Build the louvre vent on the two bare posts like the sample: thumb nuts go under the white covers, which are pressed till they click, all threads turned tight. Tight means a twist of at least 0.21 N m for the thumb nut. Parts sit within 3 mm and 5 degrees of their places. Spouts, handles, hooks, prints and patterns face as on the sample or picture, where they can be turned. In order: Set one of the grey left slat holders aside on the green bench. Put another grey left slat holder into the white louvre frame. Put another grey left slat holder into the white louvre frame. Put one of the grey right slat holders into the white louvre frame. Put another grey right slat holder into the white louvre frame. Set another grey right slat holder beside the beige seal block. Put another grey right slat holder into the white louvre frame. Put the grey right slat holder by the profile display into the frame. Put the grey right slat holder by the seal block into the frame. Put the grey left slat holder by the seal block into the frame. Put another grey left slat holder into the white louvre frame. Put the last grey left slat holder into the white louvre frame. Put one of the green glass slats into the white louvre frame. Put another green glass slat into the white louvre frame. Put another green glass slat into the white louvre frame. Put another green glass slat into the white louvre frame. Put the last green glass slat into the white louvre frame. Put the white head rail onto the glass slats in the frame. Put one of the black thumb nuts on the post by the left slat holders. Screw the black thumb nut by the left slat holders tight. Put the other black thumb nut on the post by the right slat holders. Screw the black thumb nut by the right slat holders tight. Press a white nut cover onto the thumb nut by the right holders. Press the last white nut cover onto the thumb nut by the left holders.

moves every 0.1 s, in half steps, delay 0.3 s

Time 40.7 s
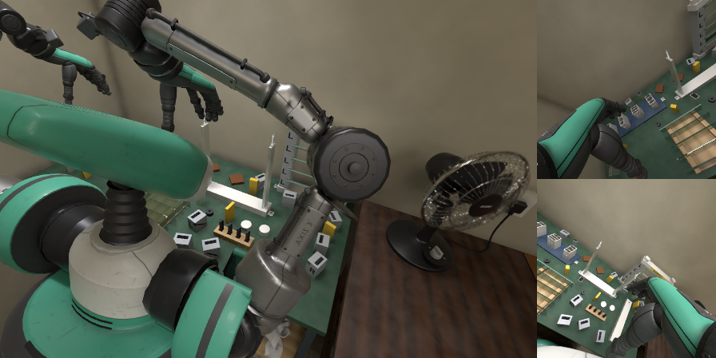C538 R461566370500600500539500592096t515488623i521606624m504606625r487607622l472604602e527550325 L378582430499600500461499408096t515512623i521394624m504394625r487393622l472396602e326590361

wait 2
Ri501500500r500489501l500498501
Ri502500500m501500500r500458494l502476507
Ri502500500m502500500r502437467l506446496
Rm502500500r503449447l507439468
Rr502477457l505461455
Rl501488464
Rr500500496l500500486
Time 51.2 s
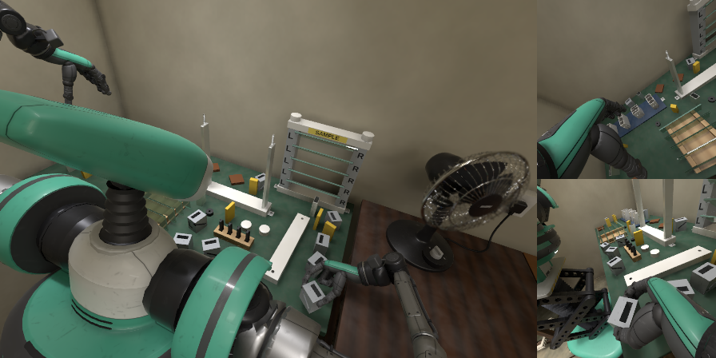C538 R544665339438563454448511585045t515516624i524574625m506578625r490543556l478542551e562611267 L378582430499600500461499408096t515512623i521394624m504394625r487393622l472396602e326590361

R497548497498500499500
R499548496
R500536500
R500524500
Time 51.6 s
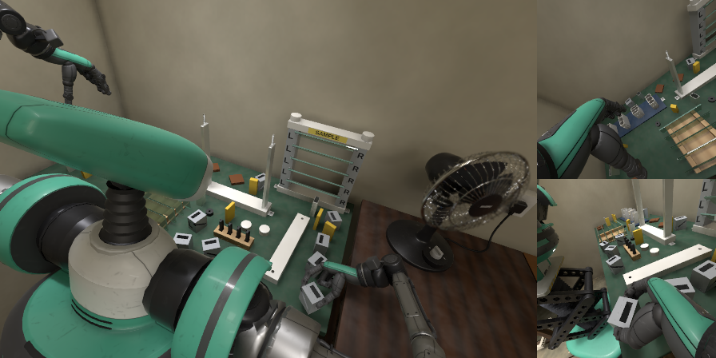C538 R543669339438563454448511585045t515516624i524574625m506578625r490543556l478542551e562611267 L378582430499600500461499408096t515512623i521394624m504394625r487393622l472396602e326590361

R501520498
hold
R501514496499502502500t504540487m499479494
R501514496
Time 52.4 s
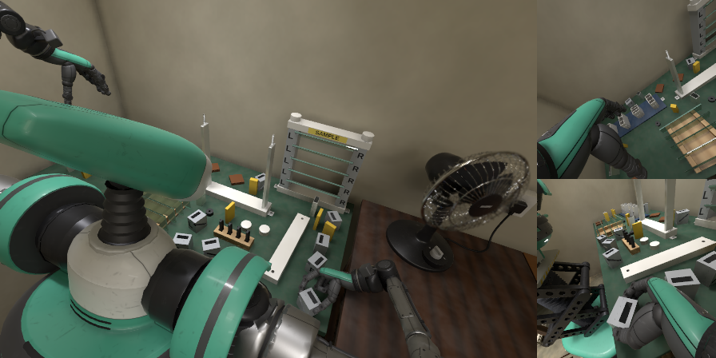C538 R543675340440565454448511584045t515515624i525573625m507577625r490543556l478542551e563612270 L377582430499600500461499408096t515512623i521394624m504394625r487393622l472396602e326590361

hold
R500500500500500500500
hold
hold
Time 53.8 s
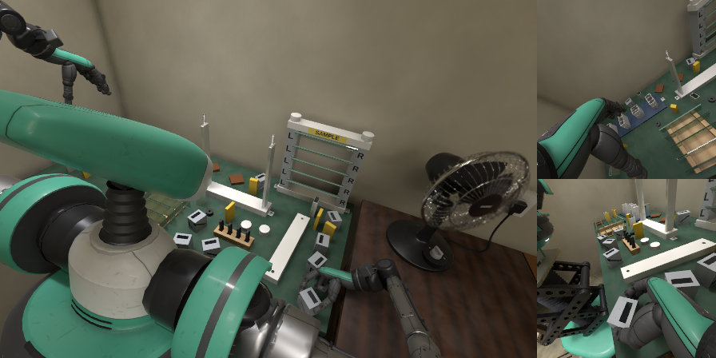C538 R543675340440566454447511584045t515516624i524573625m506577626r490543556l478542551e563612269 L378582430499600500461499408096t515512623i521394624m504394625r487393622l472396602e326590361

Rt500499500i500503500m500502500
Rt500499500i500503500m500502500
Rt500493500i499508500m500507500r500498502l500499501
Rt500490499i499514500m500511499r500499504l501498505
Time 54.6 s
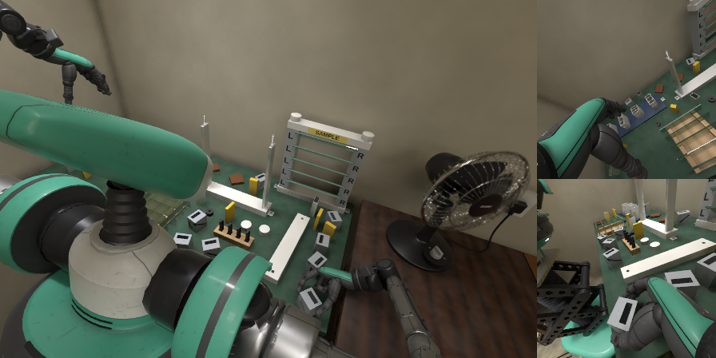C538 R543675340441566454447511584067t515505624i524587625m507588625r490541559l478540554e563612269 L378582430499600500461499408096t515512623i521394624m504394625r487393622l472396602e326590361

R510494505497502503500t500501500r500500502l500499502
R528484516495504504500r500500502l500500502
R535472533496506501500
R526462551500512500500
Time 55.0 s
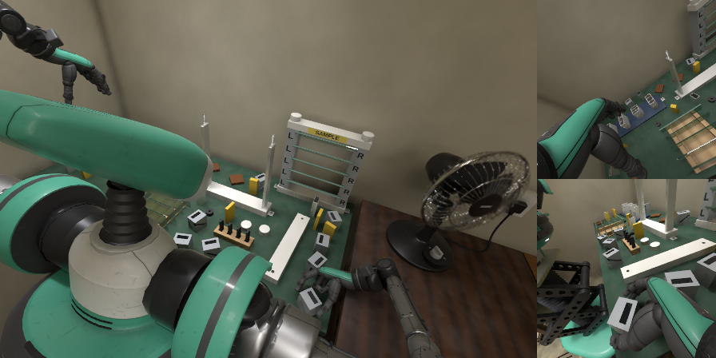C538 R543675340440566454447511584070t515504624i524589625m507589626r490541564l479539558e563612269 L378582430499600500461499408096t515512623i521394624m504394625r487393622l472396602e326590361

R496462562505518496500
R456474568506524492500
R429484570507530488500
R421488568507532488500
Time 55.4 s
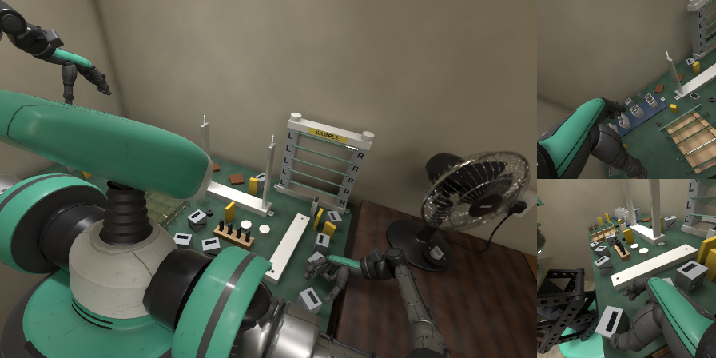C538 R549668349437565457453512587069t515505624i524589625m507589626r490540566l478539560e564613274 L378582430499600500461499408096t515512623i521394624m504394625r487393622l472396602e326590361

R421488568507532488500
R419490571507532488500
R419490571506532486500
R419490569506532486500
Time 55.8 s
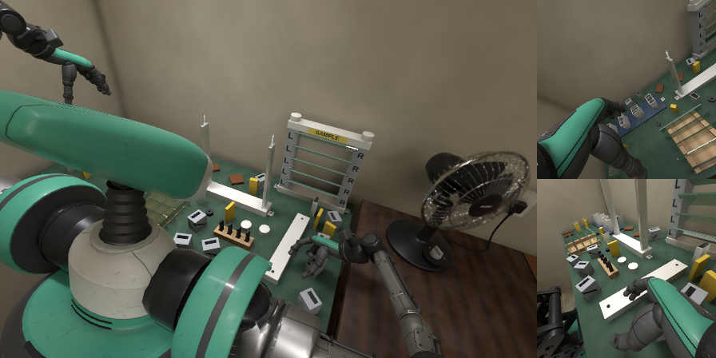C538 R534665364436572473473511596069t515505624i524589625m507589626r490540566l478539560e564612273 L378582430499600500461499408096t515512623i521394624m504394625r487393622l472396602e326590361

R417490570506532486500
R414490568504532486500
R411490563504530486500e517508576
R407490558504532486500
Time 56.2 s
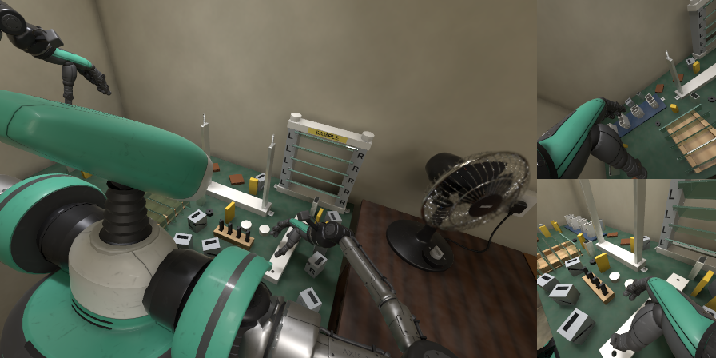C538 R518664379439579490496510599069t515505624i524589625m507589626r490540566l478539560e566613277 L378582430499600500461499408096t515512623i521394624m504394625r487393622l472396602e326590361

R403488553504532484500
R400490548502532485500
R398490542502534485500e477512656
R395490534500534485500e455506667
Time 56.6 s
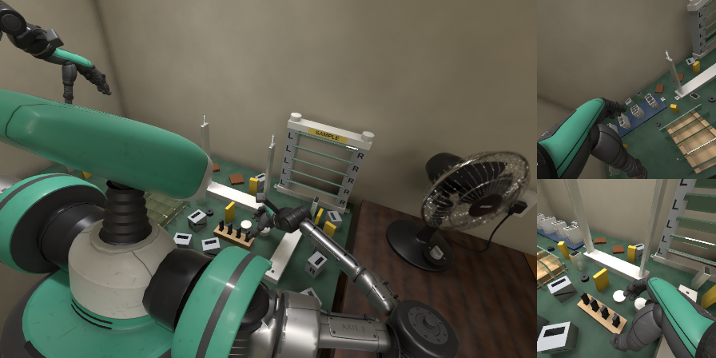C538 R499662393447585504520507598069t515505624i524589625m507589626r490540566l478539560e569615293 L378582430499600500461499408096t515512623i521394624m504394625r487393622l472396602e326590361

R393488527500532485500e430504668
R391490521500532485500e405502661
R397492513498528488500e392498640
R412494506497524490500e397496607
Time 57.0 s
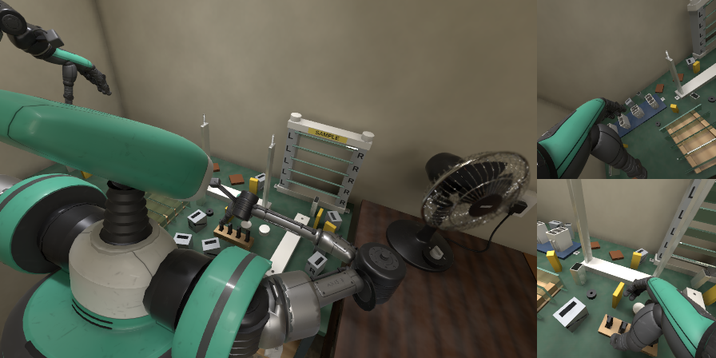C538 R478660402459590515543504590069t515505624i524589625m507589626r490540566l478539560e564617325 L378582430499600500461499408096t515512623i521394624m504394625r487393622l472396602e326590361

R440496502498516492500
R471496501
hold
R501500497500500500500
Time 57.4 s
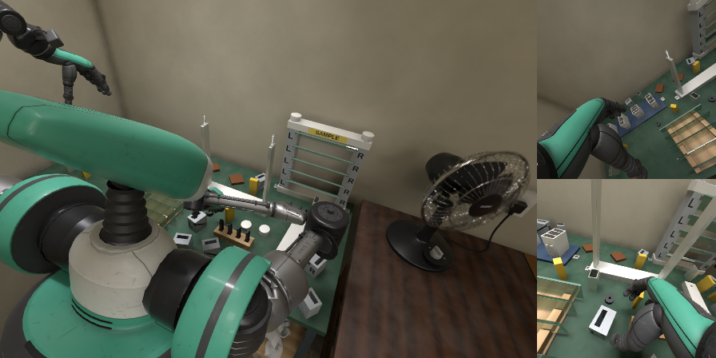C538 R458659405470593521560501580069t515505624i524589625m507589626r490540566l478539560e543617355 L377582430499600500461499408096t515512623i521394624m504394625r487393622l472396602e326590361

hold
hold
R489524505t500503500i500498500m500499499
R482550510500502500500t500508500i499496500m500497499r500500499l501500499
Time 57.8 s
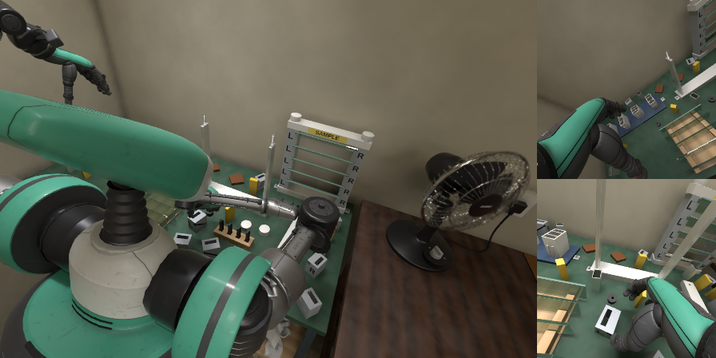C538 R456659405472594522561500579069t515505624i524589625m507589626r490540566l478539560e538617359 L378582430499600500461499408096t515512623i521394624m504394625r487393622l472396602e326590361

R481558512t500501500i500499500m500499500r500499500l501500500
R483552512r500499500e481520508
R486546509502500499500r500500501e483514507
R488540508
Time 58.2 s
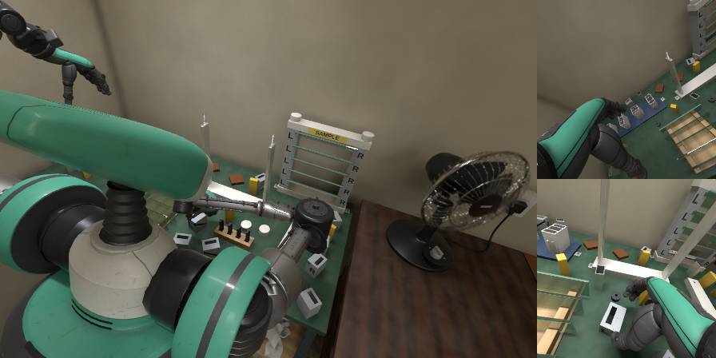C538 R454665406472594522562500578063t515509624i524586625m507587625r490540566l479539559e536620360 L378582430499600500461499408096t515512623i521394624m504394625r487393622l472396602e326590361

R493524504
hold
R500500500
hold
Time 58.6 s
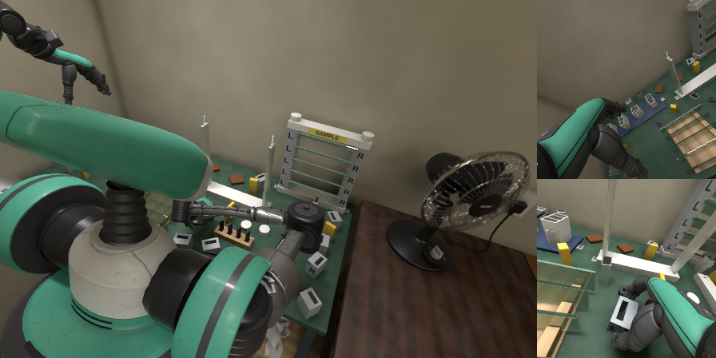C538 R451675408473594522562499578066t515507624i524587625m507588625r490540567l479539560e532624361 L378582430499600500461499408096t515512623i521394624m504394625r487393622l472396602e326590361

Rt500504500i500497500m500497500
Rt500506500i500495500m500495500
Ri500495500m500495500
Rt500505500i500495500m500495500
Rt500504500i500495500m500495500
Rt500504500i500495500m500495500
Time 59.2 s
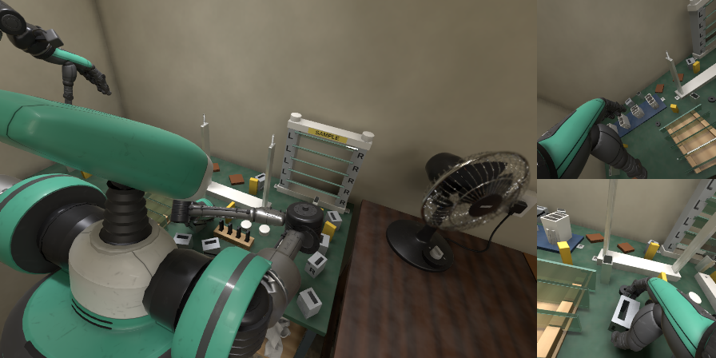C538 R451675408473594522562499578061t515509624i524585625m507585625r490540567l479539560e532624361 L378582430499600500461499408096t515512623i521394624m504394625r487393622l472396602e326590361

Rt500504500i500495500m500495500
Rt500506500i500497500m500497500r500500499
Rt501521497i499491499m499491498r500500497l500500498
Rt503536491i498484497m499484495
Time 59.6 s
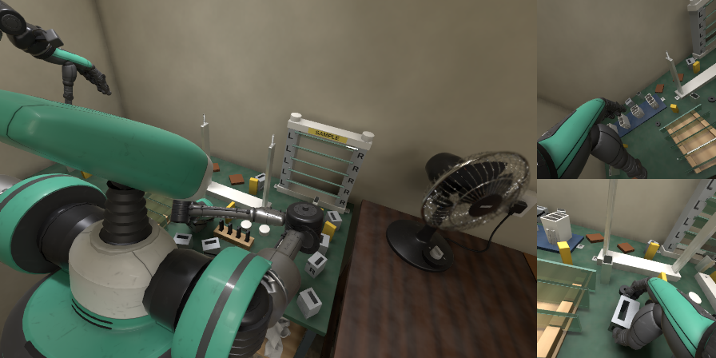C538 R451675408473594522562499578050t515514624i524579625m507579626r490540567l479539560e532624361 L378582430499600500461499408096t515512623i521394624m504394625r487393622l472396602e326590361

R500494500t504539488i498481496m499481494r500500497l500500497
R500468500t504540487i498478495m500479493r500500497
R500438500r500500497l501501497
R501420502r500500497e503462503
R502412506r500500497l501501498e504456505
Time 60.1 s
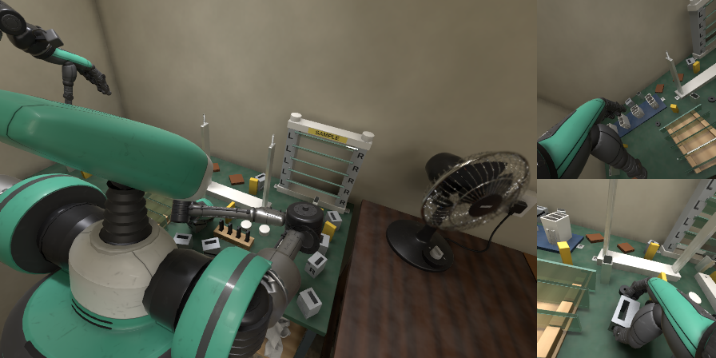C538 R451675408473594522562499578046t515517624i524578625m506578625r490540564l479539558e532624361 L378582430499600500461499408096t515512623i521394624m504394625r487393622l472396602e326590361

R504406513500498500500l500500498e505456503
R509408522500496500500r500501497l500500498e508460498
R516406537500494500500e509458495
R519410547500492500500l500501498e509462495
